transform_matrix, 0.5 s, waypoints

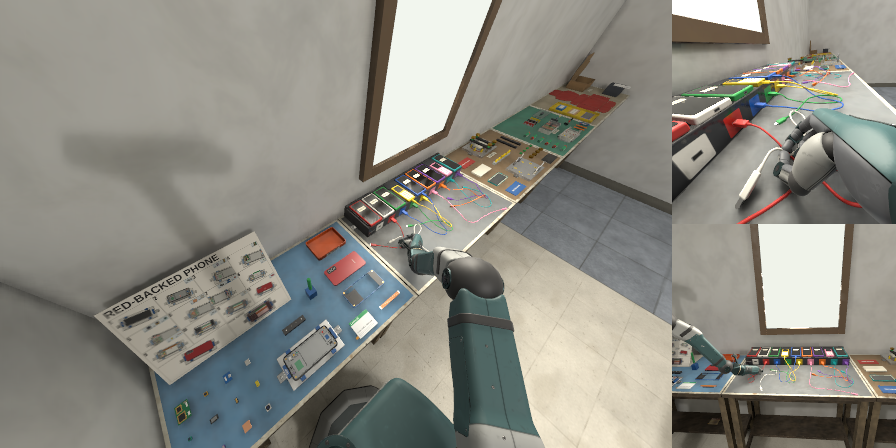R 586 521 6, 3 73 -68, 100 -3 2, 0, tips 17 44 106, 18 58 107, 7 44 68. Base. Head 52 50. Camera -12 234 825, 40 51 -77, 79 -62 0
matrix: 0.007 0.999 0.035 0.586 0.684 -0.030 0.729 0.521 0.729 0.019 -0.684 0.006; gripper: 0.000; thumb: 0.017 0.044 0.106; index: 0.018 0.058 0.107; middle: 0.007 0.044 0.068
base: 0.000 0.000 0.000
head: 0.908 0.873

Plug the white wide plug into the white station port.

matrix: 0.008 0.999 0.042 0.587 0.679 -0.036 0.733 0.520 0.734 0.022 -0.679 0.004; gripper: 0.002; thumb: 0.018 0.035 0.106; index: 0.018 0.059 0.108; middle: 0.006 0.045 0.073
